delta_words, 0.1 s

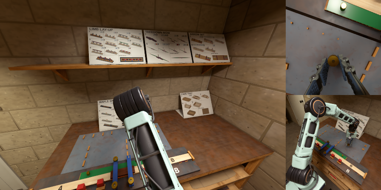R 13 594 564, 0 100 0, -68 0 -74, 29. Base. Camera 691, 0 39 92, 100 0 0

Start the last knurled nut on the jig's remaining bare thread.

R left 15 up 5 near 22 ccw 18 close 11 B500500500
